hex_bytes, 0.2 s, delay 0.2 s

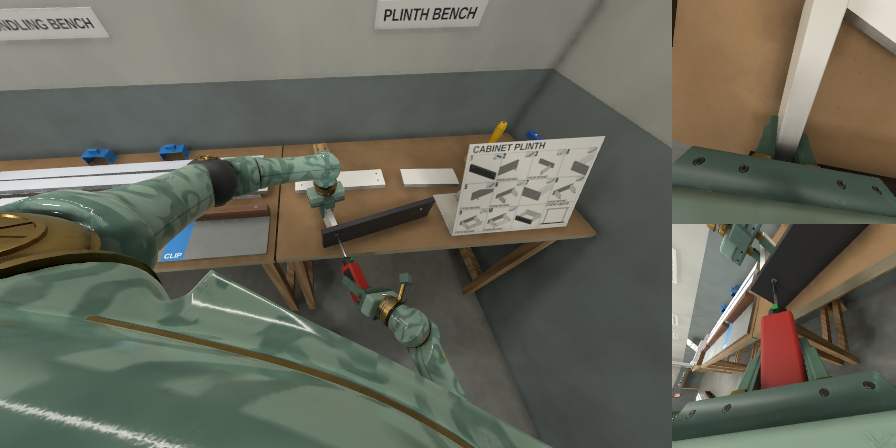R 48 614 228, -60 41 69, 74 61 27, 42. L -34 623 475, -2 100 0, 94 2 33, 18. Base. Head 25 55. Camera 667, 0 82 57, 100 0 0

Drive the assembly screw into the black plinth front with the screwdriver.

800800800800800800B68800800800800800800FFF800800800800800
